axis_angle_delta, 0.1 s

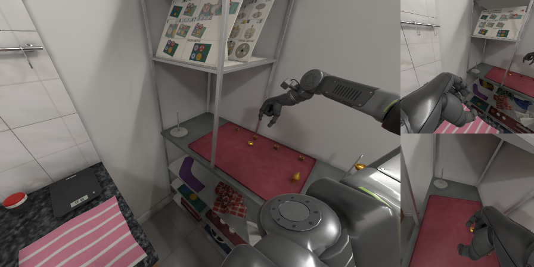R 238 -680 274, 11 22 -97, 88 -48 -1, 28, tips 15 17 125, 15 77 126, 6 43 74, -10 40 66, -22 39 60. L 436 123 366, -30 -63 -71, -78 59 -20, 40, tips 15 -20 124, 21 -74 125, 4 -74 125, -12 -75 122, -27 -77 109. Base. Head -47 33. Camera 60 -67 585, 56 -61 -56, -73 -68 1

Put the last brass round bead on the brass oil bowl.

right position: 0.6 -5.4 -0.4; rotation: -0.10 0.00 -1.00 6.5; gripper: 2.8; thumb: 0.0 0.0 0.0; index: 0.0 0.0 0.0; middle: 0.0 0.0 0.0; ring: 0.0 0.0 0.0; little: 0.0 0.0 0.0
left position: 0.0 0.0 0.0; rotation: 0.19 0.86 -0.48 0.1; gripper: 4.0; thumb: 0.0 0.0 0.0; index: 0.0 0.0 0.0; middle: 0.0 0.0 0.0; ring: 0.0 0.0 0.0; little: 0.0 -0.1 0.0
